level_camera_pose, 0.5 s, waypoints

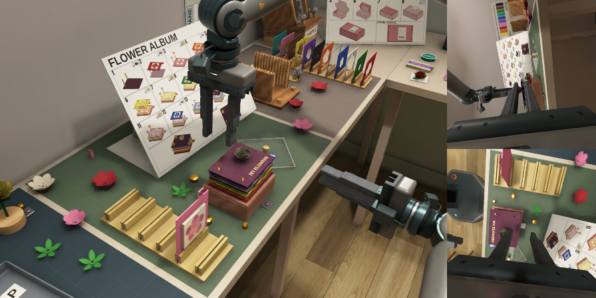R 2 488 714, -1 100 0, -84 -1 55, 49. L 234 552 660, -78 0 63, 0 100 0, 16. Base. Camera 631, 1 59 81, 100 -2 0
R501622429499600500416499555049 L558638415422500563500600500016 B500500500

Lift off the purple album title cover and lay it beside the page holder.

R514623425500600500416501555052
